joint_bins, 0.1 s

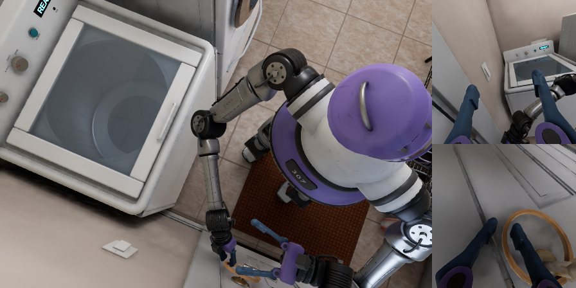R joints 42 13 -68 80 -129 40 -140, 520 86 842, 32 68 -66, -35 74 58, 27. L joints 42 22 -26 137 -127 65 14, 422 18 1268, 50 -86 -11, -86 -51 1, 100. Torso joints 310. Camera 398 -131 2039, -10 -11 -99, -77 64 0

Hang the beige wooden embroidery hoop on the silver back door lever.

127 129 128 130 127 128 129 70 128 128 128 128 128 128 128 255 128
